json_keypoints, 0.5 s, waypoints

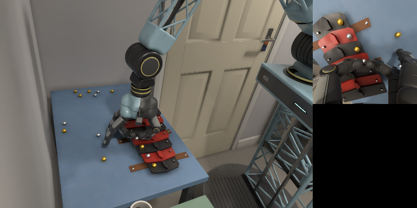R 678 91 44, 1 0 -100, 99 -13 0, 5, tips 0 -16 159, 30 96 176, 0 12 161, -30 95 176. Camera 743 665 555, -17 -83 -54, -99 13 11
{"arm": {"points": [677.8, 90.7, 164.0, 666.1, 92.5, 43.9, 690.7, 89.2, 44.0], "thumb": [0.0, -16.4, 158.6], "index": [30.3, 95.6, 175.8], "middle": [0.0, 11.7, 161.1], "ring": [-30.3, 95.1, 176.2]}}

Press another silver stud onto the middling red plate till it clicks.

{"arm": {"points": [679.3, 90.4, 172.8, 665.1, 92.7, 52.8, 693.4, 88.9, 52.8], "thumb": [0.0, -18.9, 158.4], "index": [30.3, 95.5, 175.9], "middle": [0.0, 13.6, 161.2], "ring": [-30.3, 95.0, 176.3]}}
